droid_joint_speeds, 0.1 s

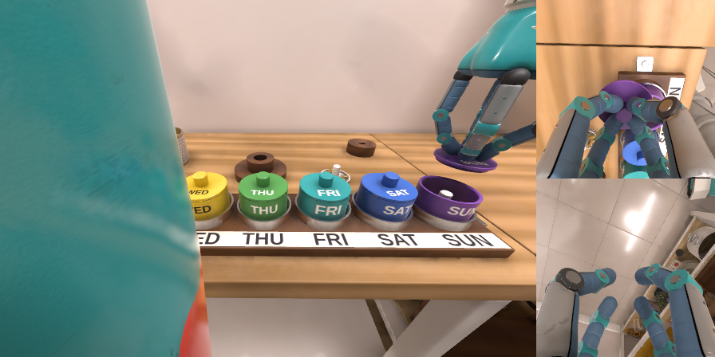R joints 43 120 -65 87 119 -74 -58, 282 -683 131, 0 1 -100, 79 62 1, 29, tips 0 -22 123, 21 0 123, 0 21 123, -21 0 123. L joints 89 49 -79 106 -85 84 0, 436 140 88, 0 0 -100, 27 -96 0, 9, tips 0 11 122, 13 0 122, 0 -12 122, -10 0 123. Torso joints 422. Base. Head 60 31. Camera 123 77 177, 43 74 -52, 86 -51 0

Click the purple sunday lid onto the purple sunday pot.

[0.01, -0.05, 0.05, -0.02, -0.04, -0.04, 0.05, 0.77, 0.000, 0.000, 0.000, 0.000, 0.000, 0.000, 0.000, 0.000, 0.000, 0.000, 0.000, 0.000, -0.01, 0.03, -0.02, 0.41, -0.05, -0.05, 0.87, 1.00, 0.000, 0.000, 0.000, 0.000, 0.000, 0.000, 0.000, 0.000, 0.000, 0.000, 0.000, 0.000, 0.000, -0.003, 0.000, -0.01, 0.00, 0.00]
